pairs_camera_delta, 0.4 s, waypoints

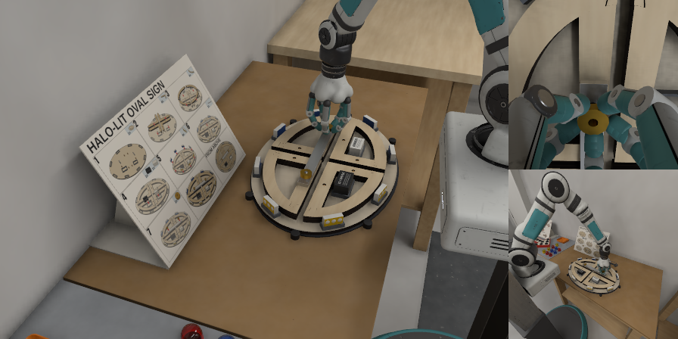R 192 -115 1349, 0 81 59, 29 57 -77, 22, tips 0 -19 146, 19 -6 146, 11 15 146, -11 16 147, -18 -6 146. Base. Camera 786, -1 -80 -60

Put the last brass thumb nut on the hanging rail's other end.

position x=+0 y=+5 z=+4 rotation rx=+0.3 ry=+0.3 rz=-0.2 grip=-14 thumb thumb_x=+1 thumb_y=+10 thumb_z=-5 index index_x=-13 index_y=+6 index_z=-7 middle middle_x=-8 middle_y=-9 middle_z=-6 ring ring_x=+11 ring_y=-14 ring_z=-10 little little_x=+12 little_y=+2 little_z=-6 | base forward=+1 left=+0 turn_left=+0.0
